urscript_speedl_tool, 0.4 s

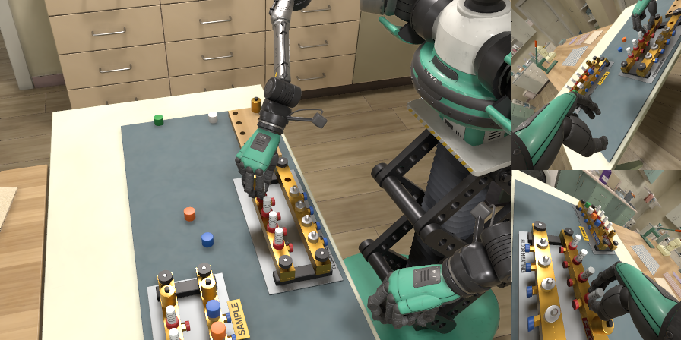R 10 863 944, -1 100 -5, -53 -5 -85, 7, tips 14 34 124, 23 55 125, 6 56 124, -10 43 56, -22 42 51. L 233 774 551, 0 100 1, 98 0 -20, 42, tips 15 -18 124, 24 -75 126, 6 -75 125, -9 -40 66, -21 -39 60. Base. Camera 945, 0 65 76, 100 0 0

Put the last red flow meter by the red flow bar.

speedl(in_tool([0.001, -0.002, 0.014, 0.00, 0.00, 0.00]), a=5) # right
rq_move(255) # right
set_thumb([0.002, 0.001, 0.000]) # right
set_index([0.000, 0.000, 0.000]) # right
set_middle([0.000, 0.000, 0.000]) # right
set_ring([0.000, 0.000, 0.000]) # right
set_little([0.000, 0.000, 0.000]) # right
speedl(in_tool([0.000, 0.000, 0.000, 0.00, 0.00, 0.00]), a=5) # left
rq_move(145) # left
set_thumb([0.000, 0.000, 0.000]) # left
set_index([0.000, 0.000, 0.000]) # left
set_middle([0.000, 0.000, 0.000]) # left
set_ring([0.000, 0.000, 0.000]) # left
set_little([0.000, 0.000, 0.000]) # left
set_base([0.000, 0.000, 0.000])
